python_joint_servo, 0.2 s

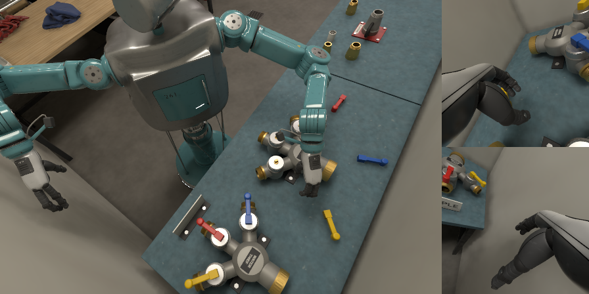R joints 49 106 -22 126 -87 66 -149, 403 -411 305, 0 0 -100, 100 0 0, 96, tips 15 -12 123, 21 106 124, 4 106 125. L joints 68 51 -57 95 59 -65 36, 597 259 136, -2 -15 -99, -99 10 0, 42, tips 15 -19 124, 24 -75 125, 6 -76 125. Torso joints 278. Base. Camera 795 8 878, -50 7 -86, 33 94 -12
right.servo_j([0.864, 1.856, -0.391, 2.193, -1.515, 1.151, -2.598])
right.gripper.move(0.096)
right.move_thumb(0.015, -0.012, 0.123)
right.move_index(0.021, 0.106, 0.124)
right.move_middle(0.004, 0.106, 0.125)
left.servo_j([1.195, 0.888, -0.987, 1.663, 1.029, -1.132, 0.629])
left.gripper.move(0.042)
left.move_thumb(0.015, -0.019, 0.124)
left.move_index(0.024, -0.075, 0.125)
left.move_middle(0.006, -0.076, 0.125)
torso.move(0.278)
base.move(0.000, 0.000, 0.000)

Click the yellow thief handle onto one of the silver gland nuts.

left.servo_j([1.175, 0.836, -0.984, 1.638, 0.800, -1.224, 0.997])
left.move_thumb(0.015, -0.018, 0.124)
left.move_index(0.024, -0.076, 0.125)
